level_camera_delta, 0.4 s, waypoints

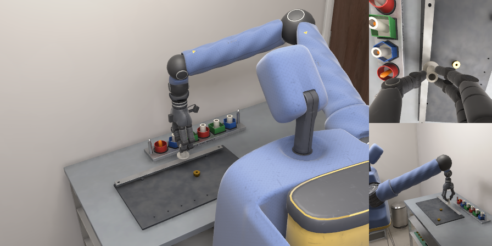R -60 909 1396, -1 100 0, 49 0 -87, 16, tips 0 -19 177, 15 19 178, -15 19 178. Base. Camera 1822, -3 50 87, 100 6 0

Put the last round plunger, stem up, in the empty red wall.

R424456588498500499485t500508497i500493498m500493498 B500500500
